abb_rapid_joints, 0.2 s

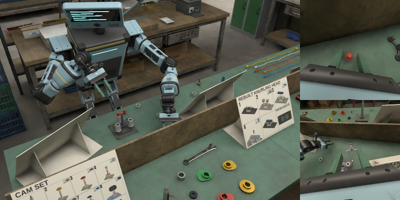R joints 96 37 -41 116 58 -98 -143, 561 -168 329, 65 25 -71, 36 -93 0, 46. L joints 91 25 -78 65 -119 41 14, 727 122 32, 59 -34 -73, -50 -87 0, 42. Torso joints 430. Base. Camera 1640 -552 1130, -69 41 -60, 51 86 0
T_ROB_R: MoveAbsJ [95.7,36.7,-40.6,115.6,58.3,-97.6,-143.1], vmax, fine, tool0;
T_ROB_R: g_MoveTo 45.6;
T_ROB_L: MoveAbsJ [91.4,24.5,-77.7,64.8,-119.3,41.0,14.3], vmax, fine, tool0;
T_ROB_L: g_MoveTo 42.5;
Set_torso [429.8];
Set_base [0.0,0.0,0.0];

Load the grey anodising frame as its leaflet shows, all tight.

T_ROB_L: MoveAbsJ [91.3,24.3,-77.7,64.3,-119.4,40.8,14.1], vmax, fine, tool0;
Set_base [-0.2,0.0,0.0];
